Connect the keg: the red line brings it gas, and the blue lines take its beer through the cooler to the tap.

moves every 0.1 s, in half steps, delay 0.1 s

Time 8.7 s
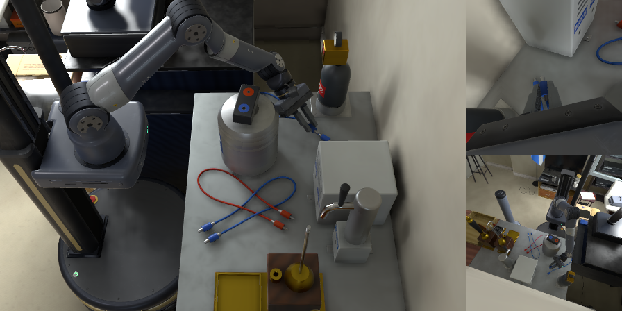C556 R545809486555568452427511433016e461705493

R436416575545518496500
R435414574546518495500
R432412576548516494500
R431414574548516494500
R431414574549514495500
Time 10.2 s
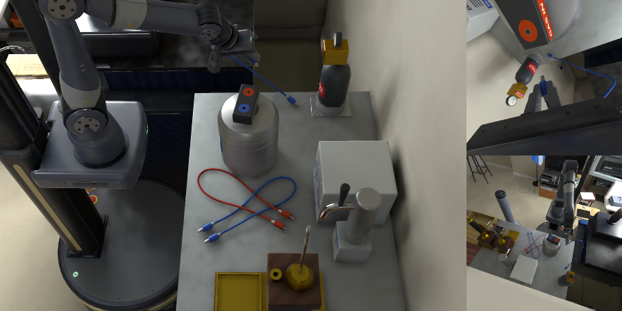C556 R503751499550582528415539536014e401663466

R483476383538534523500
R486484398535528523500
R487494416531522519500
R490506443524516511500
R493514467516510507500
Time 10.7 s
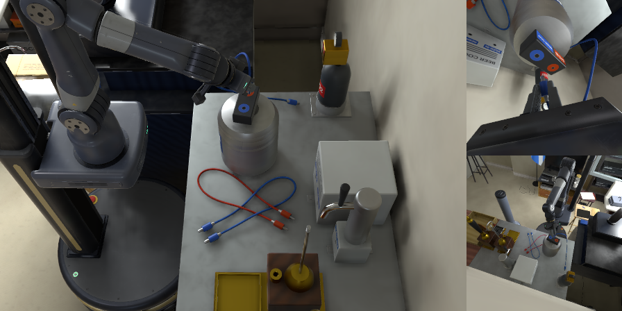C556 R499746470544580541426507567016e398662461

R496516486
R498512497
R500506500
hold
hold
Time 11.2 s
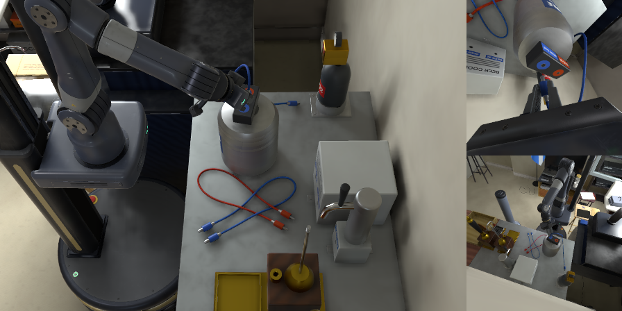C556 R498749466544578545429500570016e401663460

hold
hold
hold
hold
hold
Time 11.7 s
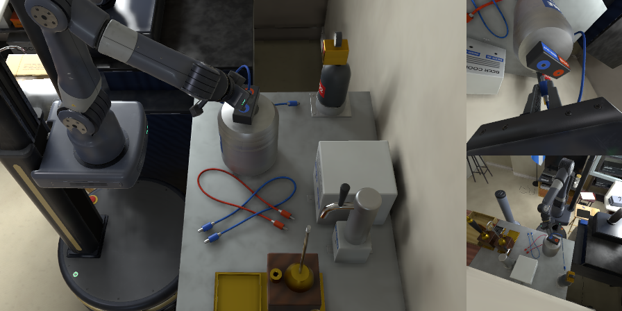C556 R498749466544578545429500570016e401663460

hold
R500500500
hold
hold
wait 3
R497502499
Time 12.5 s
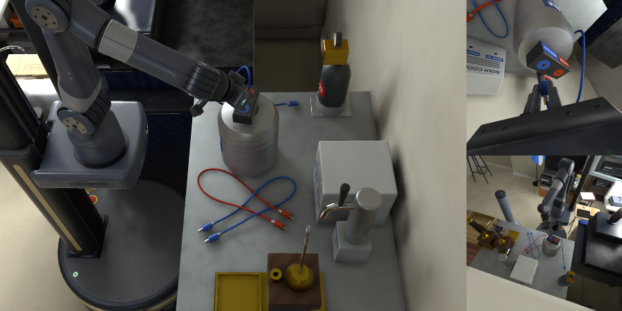C556 R498749466544578545429500570016e401663460

R496504500502500499500
R496506500503500498500
R494508499505500497500
R494508499504500495500
R493506500504500495500
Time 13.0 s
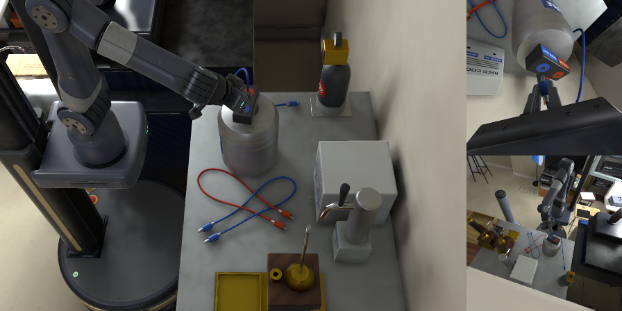C556 R497751466545576546429499570016e401663459

R493506500
R494508499503500498500
R494508499504500495500
R493508500504500495500
R494508501503500498500
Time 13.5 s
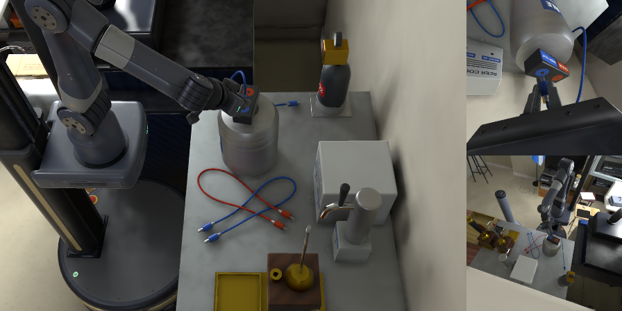C556 R496753466548573549429500570016e401663459

R497508502502500499500
R498510501502500499500
R498510501
R498512501
R499514503
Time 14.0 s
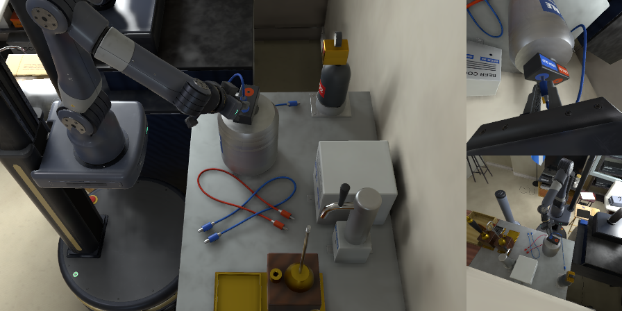C556 R495756466549572550429500570016e402663459

R499514503
R499516503
R499518503499500503500
R499520503
R499522503498498504500
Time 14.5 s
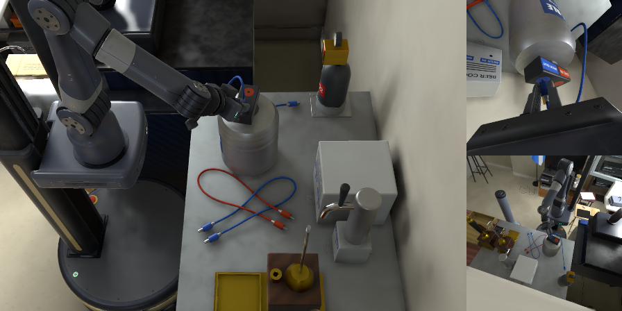C556 R495757466549571549429500571016e403663458

R499526503
R499530503497500507500
R499532503
R499532503495500508500
R499536503
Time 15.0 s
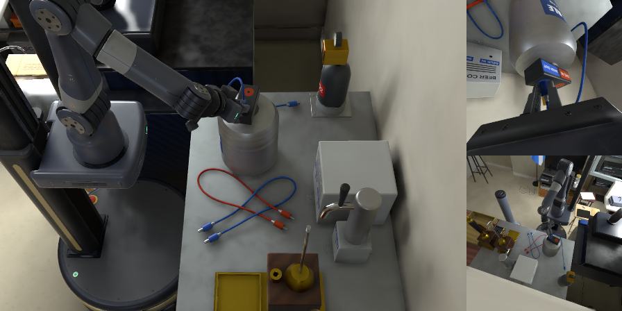C556 R495759466549572549429501570016e404663458

R503502501500500500500
hold
hold
hold
hold
hold
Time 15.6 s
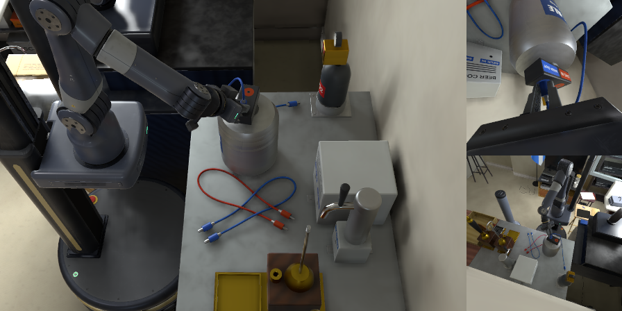C556 R495759466549572549429501570016e404664458

R503500498
hold
R503498498
hold
hold
R500500500
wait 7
R500500500500500500515
hold
hold
hold
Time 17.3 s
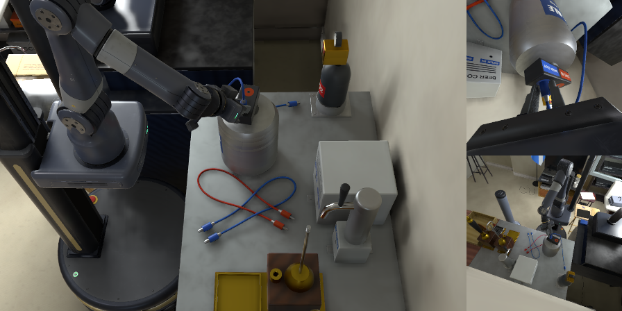C556 R495759466549572549429501570027e404663458

hold
hold
R497494495
R494488490
R489484479493498497500
R487486468487494494500
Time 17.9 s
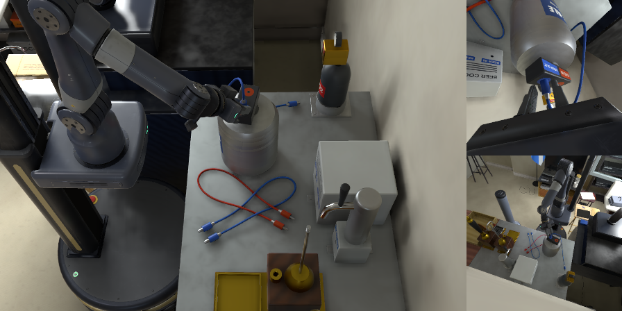C556 R494757465549572549429501570031e403663458

R490496457475488490500
R495510447461484487500
R503528441449478482500
R512542440444474483500
R514550439442472487500
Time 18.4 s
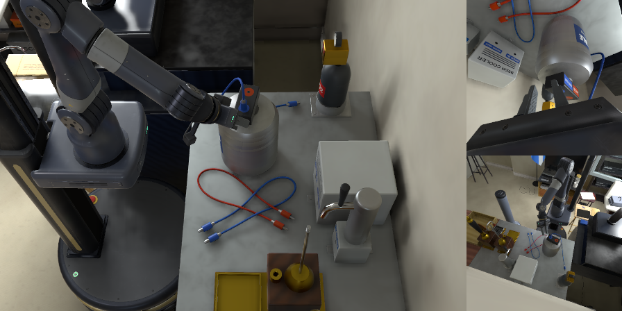C556 R493760451553579531421532553031e399663459

R513554438440470488500
R510556437440468490500
R509560435439466496500
R506562435440466498500
R505564436441466499500
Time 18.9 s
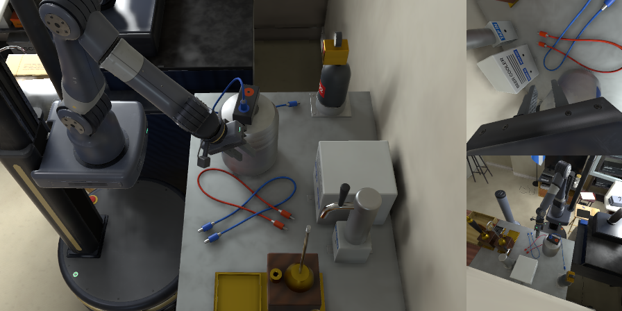C556 R497775434555584501416555502031e409665455

R506570437441464504500
R511574441440464507500
R515580448439462508500
R519588455437460509500
R529592468437460509500
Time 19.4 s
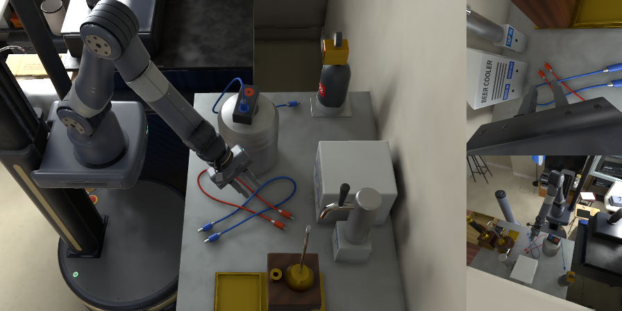C556 R500795419556579474424536446031e428672448

R539592480441460508500
R543582490454468505500
R538566493467476504500
R525542494482488502500
R513524494494496501500
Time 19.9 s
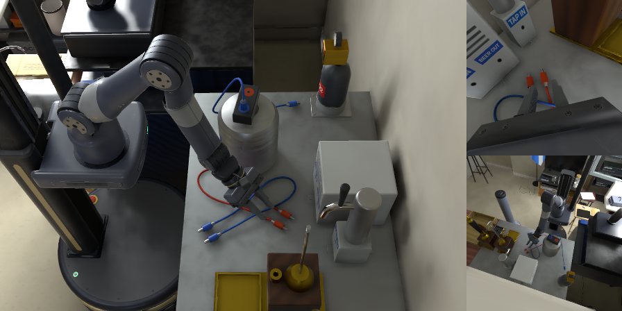C556 R510816414561568459444501417031e454693443

R505508497
hold
hold
hold
R504504495499500498500
R509508492
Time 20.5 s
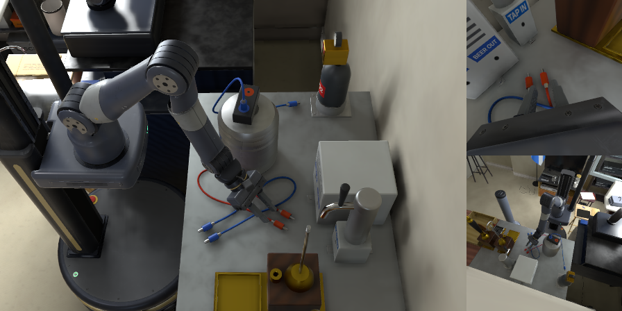C556 R512818414562567459444500417031e457696443

R516514488499500498500
R519518486
R518520487
R514518489
R512512493
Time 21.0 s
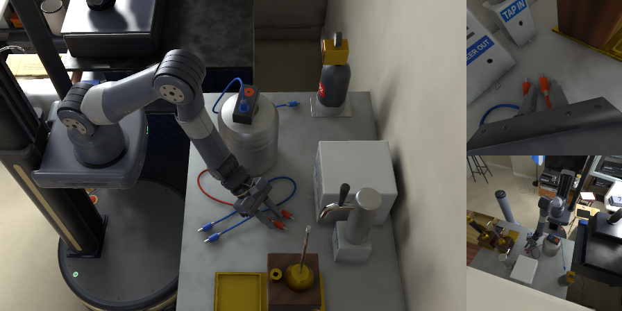C556 R516823410562566458444500417031e460701441

R507506496
R502502496
R499500498
hold
R498498501499500498469
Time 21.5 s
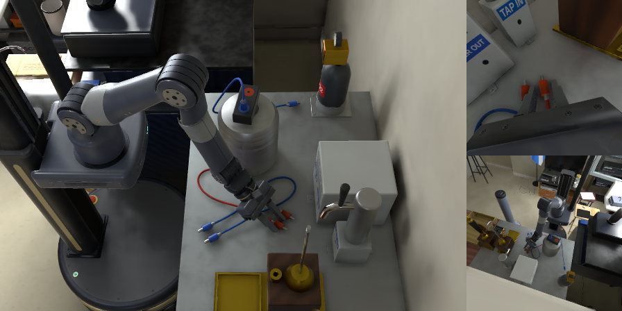C556 R518825409562566458444500417031e462704440

hold
hold
hold
hold
hold
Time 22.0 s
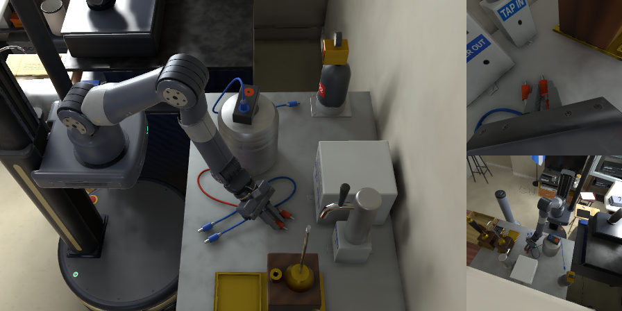C556 R518824410563566458444500417016e462704440

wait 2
R497488499
R496474500500498500500
R495448496496492500500
R496422486488482503500
R494398475476468508500
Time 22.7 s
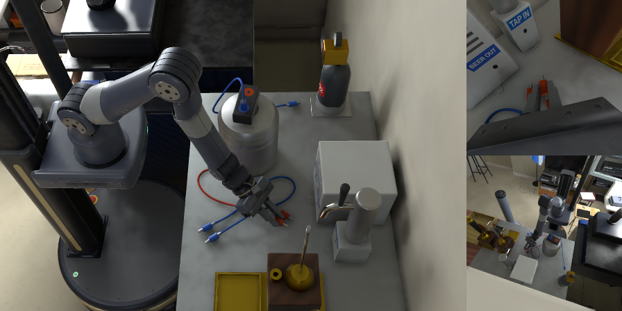C556 R517817409564565459448497415016e458699440

R492384472468456513500
R483384485462448522500
R474388504458442531500
R463398535460440537500
R453410560463442539500
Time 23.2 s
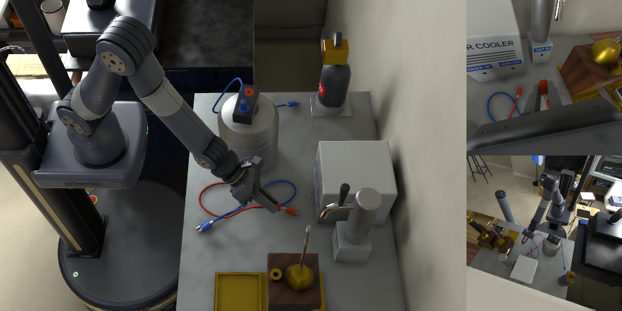C556 R513787407568566469495462408016e435678442

R447418581468444539500
R443426590471444537500
R445434593472444534500
R448438591469446533500
R459438589464446532500
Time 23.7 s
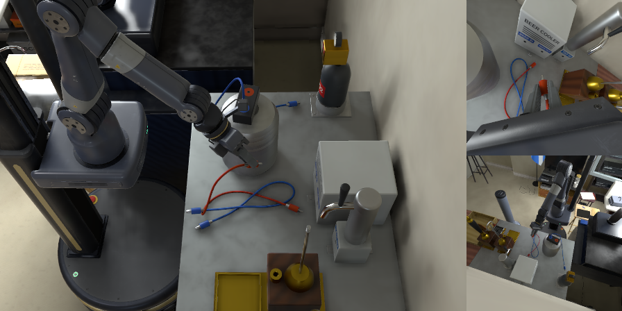C556 R499766429556580479554445436016e407664457

R475436584458446531500
R496436580454448529500
R515436580451450528500
R529442581450454526500
R532450581450458529500
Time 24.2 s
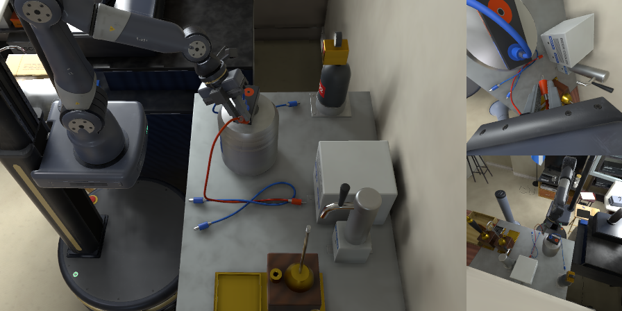C556 R496749451546583468587450495016e393662463

R521462586450460533500
R504480585452464537500
R490498575458470535500
R483514560465478531500
R485524536478486521500
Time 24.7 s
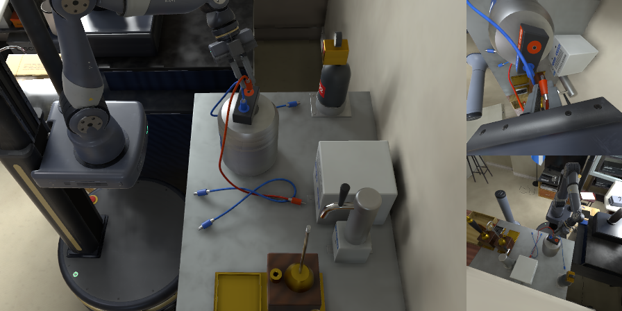C556 R498744473535577446591487540016e406664470

R490528518487492513500
R494522506
R498514501499500503500
hold
hold
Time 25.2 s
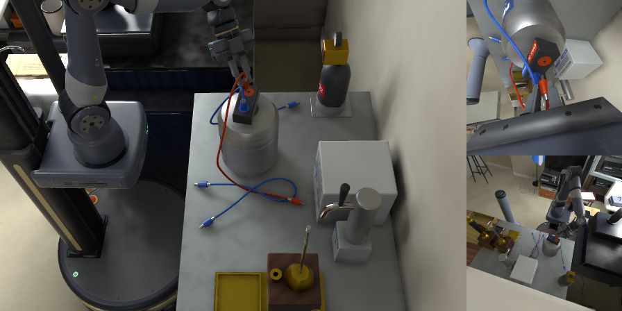C556 R496749477531575441589499545016e412666475

hold
hold
hold
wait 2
R500502500
R501506502
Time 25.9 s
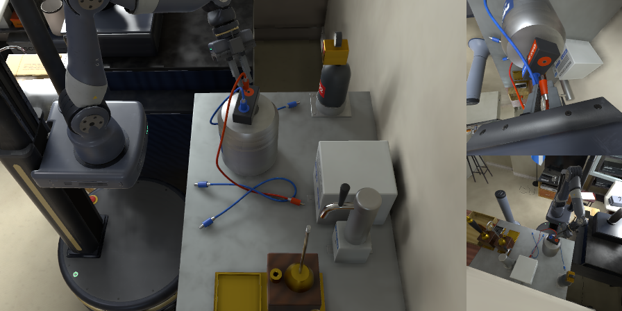C556 R496749477531575441589499545016e412666475

R501508506
R501508506
R501508506
R501508506499500503500
R501508506
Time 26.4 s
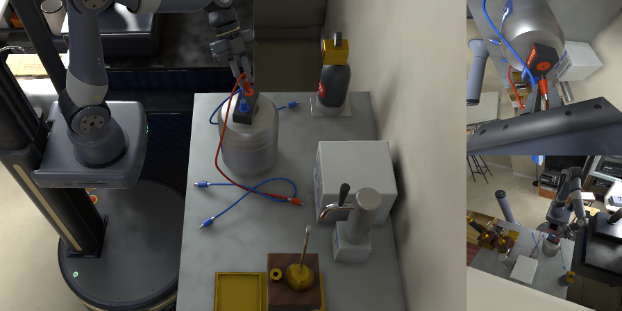C556 R497751478531575441589499545016e414667477

R503508505
R501506506
R501508506
R502508503
R503508501
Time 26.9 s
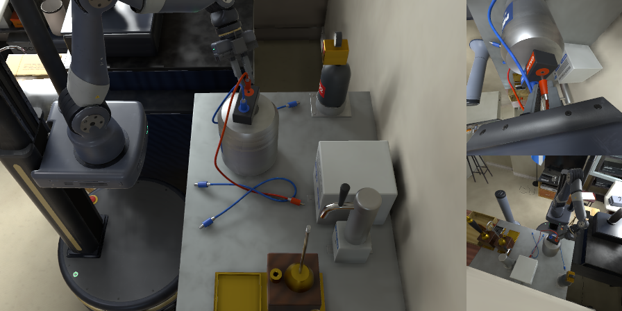C556 R498753480530575441589500545016e416667478

R502508499
R501508497
R499510498
R499510498
R499512498
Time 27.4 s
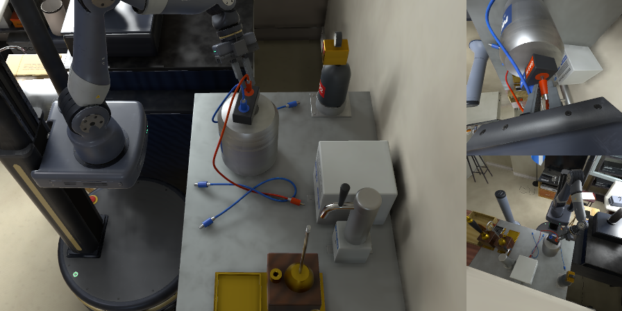C556 R498756481530575441589500545016e417668479

R499516498
R499518498
R499518498504498502500
R499520498
R499524498505500504500
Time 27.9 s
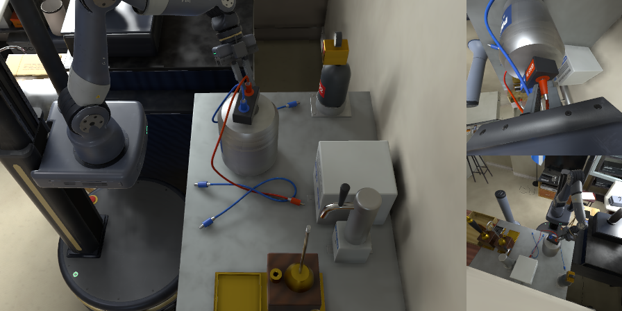C556 R498757481531575441589500546016e418668480

R499528498
R499532498
R499532498508500505500
R499534498
R499540498
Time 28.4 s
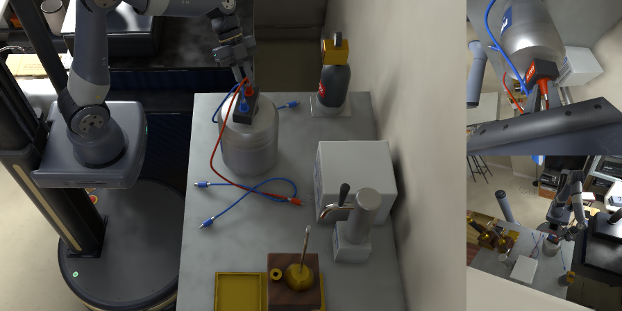C556 R498758481530575441589500546016e419669480

R502500499500500500500
hold
hold
hold
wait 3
R503496501
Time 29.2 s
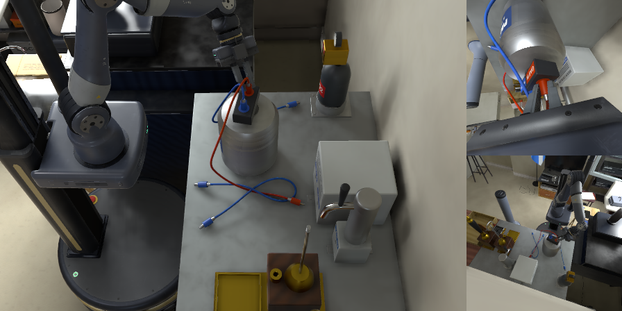C556 R498759481530575441589500545016e419669480

hold
hold
R499498498500500500500
hold
hold
hold
R499500498500500500515
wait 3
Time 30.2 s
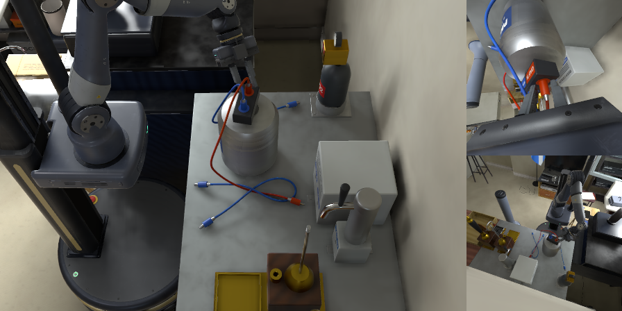C556 R498759481530575441589500545031e419669480

hold
hold
hold
R498492504
R497484511502500499500
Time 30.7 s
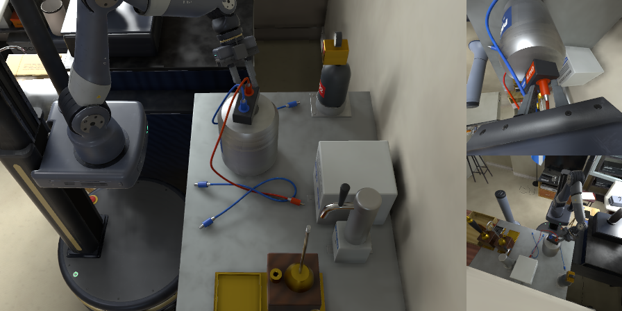C556 R498759481530575441589500545031e419669480

R499482522510500496500
R500484531518504491500
R507496541531508485500
R515510550545512481500
R524524553557516481500
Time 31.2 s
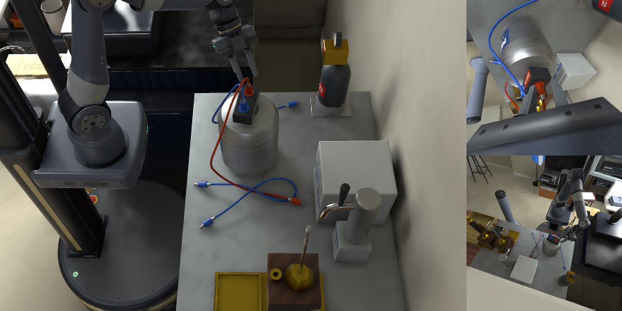C556 R499756490534582454590485540031e416668479

R528534556564518481500
R526538561568522484500
R524540565568526488500
R522544569570528494500
R519546568567530498500
